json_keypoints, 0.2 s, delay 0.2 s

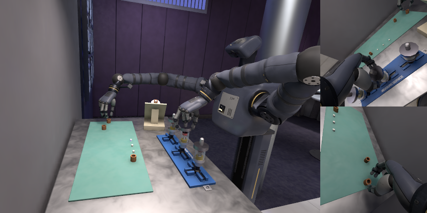R 683 -317 916, 0 0 -100, 71 70 0, 31, tips 15 24 124, 24 70 125, 6 69 126, -10 40 66, -22 39 60. L 410 108 998, 0 -1 -100, -99 17 0, 45, tips 15 -16 124, 24 -76 125, 6 -75 125, -10 -43 56, -22 -42 51. Base. Camera 777 749 1281, -35 -90 -27, -94 34 8
{"right": {"points": [683.7, -317.2, 1035.8, 665.4, -335.1, 915.8, 701.5, -299.4, 915.7], "thumb": [14.8, 23.7, 124.4], "index": [23.8, 69.6, 125.3], "middle": [5.9, 69.5, 125.6], "ring": [-10.0, 40.1, 66.5], "little": [-21.7, 39.4, 59.8]}, "left": {"points": [410.0, 108.8, 1118.5, 378.1, 113.3, 998.4, 441.7, 102.3, 998.5], "thumb": [15.1, -16.3, 124.1], "index": [23.8, -76.4, 125.3], "middle": [6.1, -75.3, 124.8], "ring": [-10.4, -42.7, 55.9], "little": [-22.0, -41.7, 51.2]}, "base": [0.0, 0.0, 0.000]}

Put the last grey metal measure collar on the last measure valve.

{"right": {"points": [684.0, -317.0, 1035.6, 665.7, -334.9, 915.6, 701.8, -299.2, 915.5], "thumb": [14.8, 23.8, 124.4], "index": [23.8, 68.9, 125.3], "middle": [5.9, 69.4, 125.6], "ring": [-10.0, 40.2, 67.0], "little": [-21.5, 39.5, 59.8]}, "left": {"points": [409.9, 109.2, 1110.2, 385.1, 112.4, 990.2, 434.4, 103.9, 990.2], "thumb": [15.8, -32.3, 121.3], "index": [22.7, -68.4, 124.2], "middle": [6.0, -67.5, 123.0], "ring": [-10.6, -43.0, 55.8], "little": [-21.5, -41.7, 51.1]}}
